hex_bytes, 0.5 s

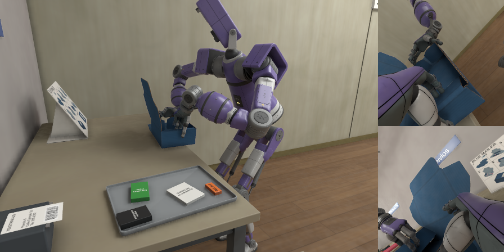R -92 345 1340, 28 17 -94, -88 -36 -32, 96, tips 15 -20 119, 21 112 122, 4 113 122, -13 114 118. L -44 369 1133, -20 98 -7, 31 0 -95, 56, tips 15 -11 124, 24 -82 125, 6 -82 126, -10 -40 66. Base. Camera 1230, 0 29 96, 100 1 0

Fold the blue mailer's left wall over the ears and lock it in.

7F78508008008008000008008008008008008008008008008008008007D88077549738A97B06BC80080080080480F7FB800800800800800800800800800
